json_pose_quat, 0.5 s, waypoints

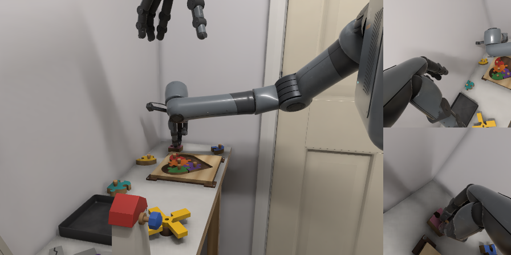R 660 -387 36, 0 0 -100, 36 -93 0, 3, tips 17 36 123, 24 55 125, 6 56 125, -13 40 65. L 450 -2 403, 0 0 -100, -96 26 0, 96, tips 17 13 122, 29 -106 123, 6 -107 125, -18 -107 121. Base. Camera 181 509 376, 41 -87 -27, -91 -42 1
{"right": {"position": [0.660, -0.387, 0.036], "rotation": [0.001, 0.983, 0.182, -0.001], "gripper": 0.003, "thumb": [0.017, 0.036, 0.123], "index": [0.024, 0.055, 0.125], "middle": [0.006, 0.056, 0.125], "ring": [-0.013, 0.040, 0.065]}, "left": {"position": [0.450, -0.002, 0.403], "rotation": [0.000, -0.607, 0.794, -0.001], "gripper": 0.096, "thumb": [0.017, 0.013, 0.122], "index": [0.029, -0.106, 0.123], "middle": [0.006, -0.107, 0.125], "ring": [-0.018, -0.107, 0.121]}, "base": [0.000, 0.000, 0.000]}

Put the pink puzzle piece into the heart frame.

{"right": {"position": [0.660, -0.387, 0.064], "gripper": 0.000, "thumb": [0.018, 0.044, 0.121], "index": [0.024, 0.050, 0.123], "middle": [0.006, 0.051, 0.123], "ring": [-0.013, 0.040, 0.060]}, "left": {"rotation": [0.000, -0.607, 0.795, -0.002]}}
